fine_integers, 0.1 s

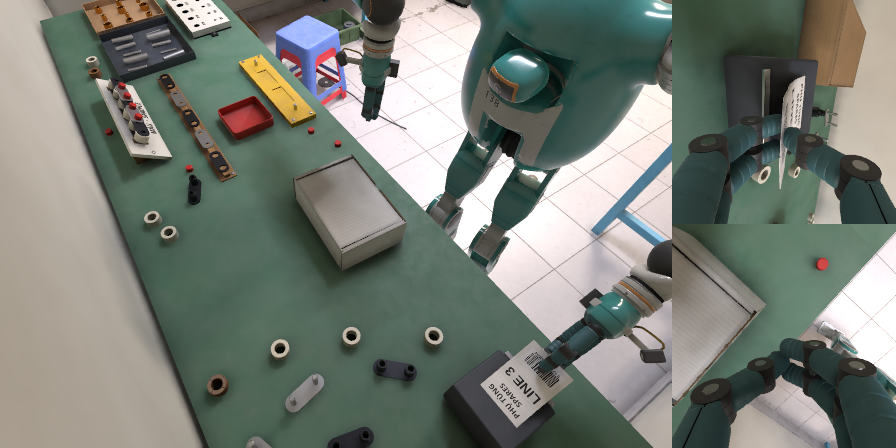R 401 -207 169, 6 0 -100, -86 -50 -5, 0, tips 0 -4 145, 12 5 146, -12 5 146. L 593 352 113, 79 -17 -58, 57 -12 81, 0, tips 0 7 145, 12 -6 146, -12 -6 146. Base. Camera 952 243 751, -40 -41 -82, -71 71 -1
40068,-20670,16949,-26935,15564,-881,0,0,-416,14482,1152,493,14604,-1151,468,14643,59334,35217,11257,17864,14463,7358,0,0,653,14500,1152,-629,14586,-1152,-638,14586,0,0,0

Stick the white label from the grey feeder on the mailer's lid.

40130,-20693,17014,-26921,15556,-906,0,0,-220,14397,1151,322,14588,-1152,321,14589,59756,34926,16457,17916,14376,7313,0,0,-547,13900,1152,226,14224,-1152,105,14253,17,4,-1
